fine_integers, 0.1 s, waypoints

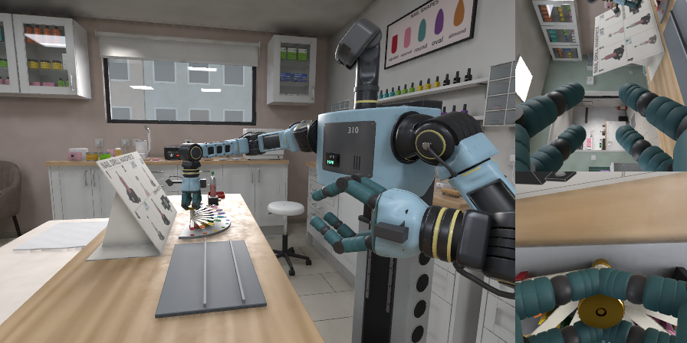R 462 -401 51, 0 0 -100, -38 -93 0, 0, tips 19 -5 109, 19 3 109, -19 5 109, -19 -3 109. L 392 263 228, 34 -94 0, 0 0 -100, 24, tips 19 20 131, 19 -20 131, -19 -20 131, -19 20 131. Base. Camera 658 582 336, -42 -90 -13, -91 42 1
46200,-40109,5077,-30810,6036,57,0,1858,-479,10853,1857,278,10871,-1857,487,10894,-1857,-290,10889,39223,26296,22825,-3506,20316,-20376,2385,1857,2028,13097,1857,-1977,13098,-1857,-1965,13112,-1857,1954,13080,0,0,0

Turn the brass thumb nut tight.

46167,-40134,5016,-28696,12834,-27,0,1858,-592,10712,1857,493,10670,-1857,405,10647,-1857,-401,10599,39213,26282,22832,-3590,20319,-20317,2428,1857,2033,13094,1857,-1971,13103,-1857,-1930,13106,-1857,1951,13071,10,11,2
